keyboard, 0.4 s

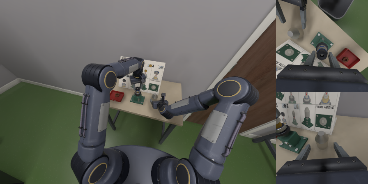R 154 625 465, -10 56 82, 99 0 12, 80. L -3 536 519, 0 100 0, -96 0 -30, 44. Base. Head 7 48. Camera 692, 0 75 66, 100 0 0

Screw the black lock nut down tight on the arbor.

L> q48
